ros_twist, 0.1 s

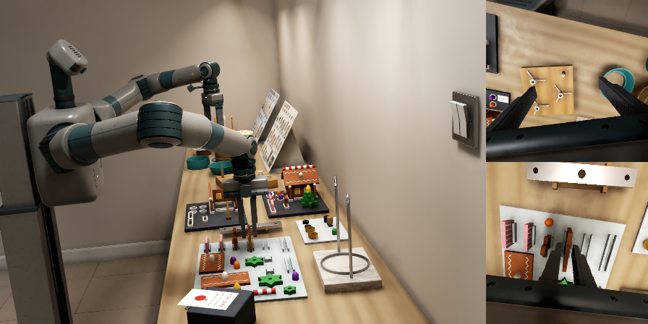R 579 -307 53, 0 0 -100, 99 -10 0, 21. L 553 450 226, 0 0 -100, -28 96 0, 128. Base. Camera 411 -1873 643, 10 97 -23, 99 -13 -8

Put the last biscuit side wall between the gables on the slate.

right_twist: {linear: {x: 0.000, y: 0.004, z: 0.000}, angular: {x: 0.00, y: 0.00, z: 0.00}}
right_gripper: {position: 0.018}
left_twist: {linear: {x: 0.000, y: 0.000, z: 0.000}, angular: {x: 0.00, y: 0.00, z: 0.00}}
left_gripper: {position: 0.128}
cmd_vel: {linear: {x: 0.000, y: 0.000}, angular: {z: 0.00}}
